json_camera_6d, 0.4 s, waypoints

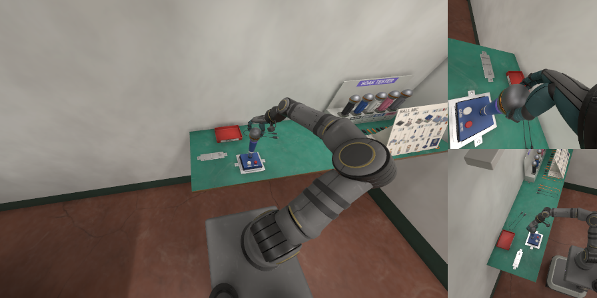R 159 -86 749, 0 63 77, -72 -54 44, 53, tips 13 6 104, 20 72 105, 5 72 105. Base. Camera 1558, 0 -63 -78
{"arm": {"position": [0.159, -0.086, 0.749], "rotation": [-0.695, 0.558, -0.454, -0.719, -0.536, 0.442], "gripper": 0.053, "thumb": [0.013, 0.006, 0.104], "index": [0.020, 0.072, 0.105], "middle": [0.005, 0.072, 0.105]}, "base": [0.000, 0.000, 0.000]}

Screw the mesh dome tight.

{"arm": {"position": [0.159, -0.086, 0.750], "rotation": [-0.986, 0.128, -0.107, -0.167, -0.762, 0.625], "gripper": 0.039, "thumb": [0.014, 0.013, 0.104], "index": [0.020, 0.069, 0.105], "middle": [0.005, 0.068, 0.105]}, "base": [0.000, 0.000, 0.000]}
